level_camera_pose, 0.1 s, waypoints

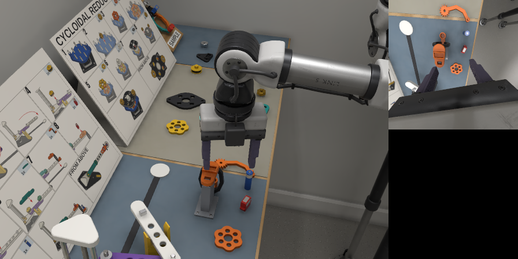R 74 561 597, 1 100 1, 100 -1 5, 74. Camera 697, 1 63 78, 100 -2 0
R519640399501600501600499505074

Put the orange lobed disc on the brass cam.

R517653383500600502589499545074
